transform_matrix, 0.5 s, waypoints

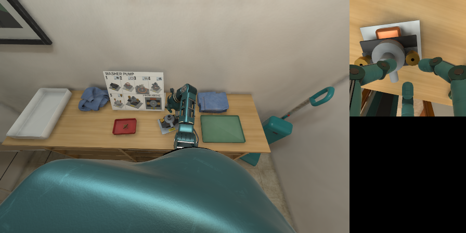R 509 215 149, 0 1 -100, 14 -99 -1, 38, tips 0 -27 153, 23 14 152, -23 13 153. Base. Camera 92 27 885, 46 21 -87, 41 -91 0
matrix: 0.990 0.138 -0.004 0.509 0.138 -0.990 0.008 0.215 -0.003 -0.009 -1.000 0.149; gripper: 0.038; thumb: 0.000 -0.027 0.153; index: 0.023 0.014 0.152; middle: -0.023 0.013 0.153
base: 0.000 0.000 0.000

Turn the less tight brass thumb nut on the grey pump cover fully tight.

matrix: 0.993 0.116 0.000 0.516 0.116 -0.993 0.000 0.208 0.000 0.000 -1.000 0.141; index: 0.024 0.014 0.153; middle: -0.024 0.014 0.153
